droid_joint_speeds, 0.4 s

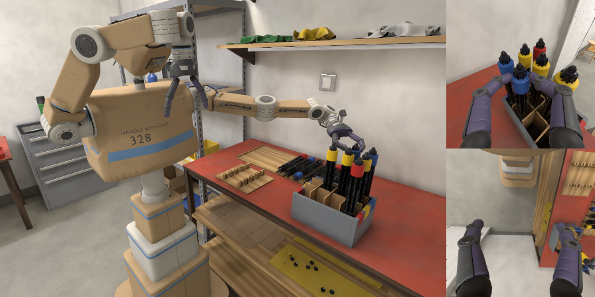R joints 154 -18 -138 56 70 95 -156, 282 34 1269, 0 0 -100, 0 100 0, 126, tips 0 -74 146, 0 74 147. L joints 82 22 79 31 27 -89 -27, 639 481 1089, 77 -57 -29, -60 -80 -1, 25, tips 0 21 145, 0 -21 146. Torso joints 519. Base. Camera 933 -395 1447, -69 61 -39, 67 74 -4

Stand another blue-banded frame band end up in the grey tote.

[-0.01, 0.00, 0.01, -0.01, -0.02, 0.01, -0.01, 0.00, 0.000, 0.000, 0.000, 0.000, 0.000, 0.000, -0.01, 0.02, 0.03, -0.05, -0.04, 0.03, 0.01, 0.92, 0.000, 0.046, 0.024, 0.000, -0.067, 0.042, 0.000, 0.000, 0.000, 0.000]
